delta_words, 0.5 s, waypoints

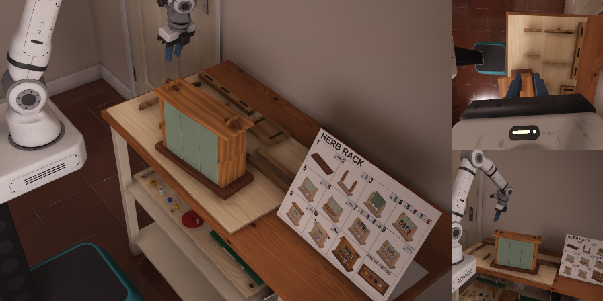R -167 974 1620, -19 96 20, 71 0 70, 27. Base. Camera 1310, 0 65 76, 100 0 0

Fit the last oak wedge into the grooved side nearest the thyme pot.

R right 9 up 24 away 30 open 33
